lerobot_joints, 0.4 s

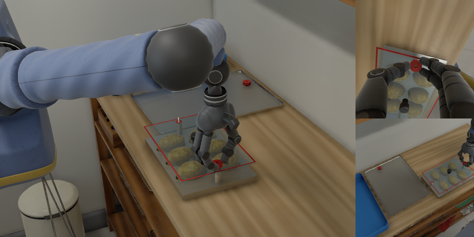R joints 124 56 -126 130 -73 9 -32, 579 -330 91, 0 0 -100, -98 -21 0, 21, tips 0 -22 176, 15 20 178, -15 22 178. Torso joints 611. Base. Camera 68 -1606 958, 27 84 -47, 94 -33 -6
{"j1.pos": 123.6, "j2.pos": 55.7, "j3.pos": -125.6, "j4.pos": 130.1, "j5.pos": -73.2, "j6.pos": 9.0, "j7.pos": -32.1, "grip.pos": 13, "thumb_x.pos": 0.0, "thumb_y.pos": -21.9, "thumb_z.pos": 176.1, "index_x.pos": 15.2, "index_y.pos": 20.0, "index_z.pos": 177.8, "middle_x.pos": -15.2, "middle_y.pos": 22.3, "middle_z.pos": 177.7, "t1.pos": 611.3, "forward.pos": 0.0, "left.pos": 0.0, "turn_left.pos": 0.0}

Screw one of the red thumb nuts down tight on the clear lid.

{"j1.pos": 122.9, "j2.pos": 56.5, "j3.pos": -124.6, "j4.pos": 130.2, "j5.pos": -73.7, "j6.pos": 8.6, "j7.pos": 11.3, "grip.pos": 4, "thumb_x.pos": 0.0, "thumb_y.pos": -13.5, "thumb_z.pos": 173.1, "index_x.pos": 15.2, "index_y.pos": 13.8, "index_z.pos": 175.5, "middle_x.pos": -15.2, "middle_y.pos": 15.0, "middle_z.pos": 175.5, "t1.pos": 611.8, "forward.pos": 0.0, "left.pos": 0.0, "turn_left.pos": 0.0}
